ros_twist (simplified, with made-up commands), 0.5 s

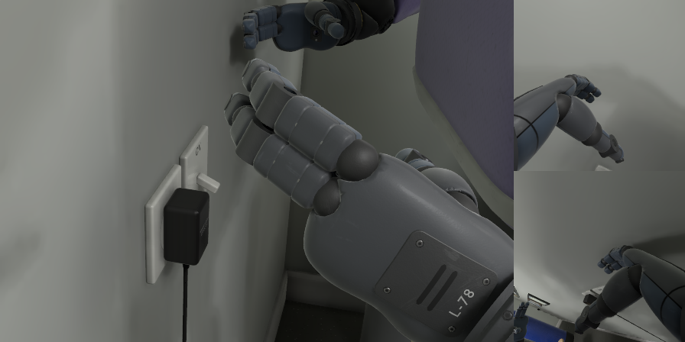R 337 -119 1023, 10 99 1, 99 -10 -12, 83, tips 17 -11 104, 26 92 107, 7 92 107. L 350 342 1096, 24 -97 3, -87 -23 -43, 83, tips 17 11 104, 26 -92 107, 7 -92 107. Camera 405 662 1236, -4 -89 -45, -100 2 6

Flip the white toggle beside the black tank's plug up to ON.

right_twist: {linear: {x: -0.001, y: 0.000, z: 0.000}, angular: {x: 0.00, y: 0.00, z: 0.00}}
right_gripper: {position: 0.083}
right_thumb: {thumb_x: 0.000, thumb_y: 0.000, thumb_z: 0.000}
right_index: {index_x: 0.000, index_y: 0.000, index_z: 0.000}
right_middle: {middle_x: 0.000, middle_y: 0.000, middle_z: 0.000}
left_twist: {linear: {x: -0.015, y: -0.039, z: -0.047}, angular: {x: 0.00, y: 0.08, z: 0.00}}
left_gripper: {position: 0.083}
left_thumb: {thumb_x: 0.000, thumb_y: 0.000, thumb_z: 0.000}
left_index: {index_x: 0.000, index_y: 0.000, index_z: 0.000}
left_middle: {middle_x: 0.000, middle_y: 0.000, middle_z: 0.000}
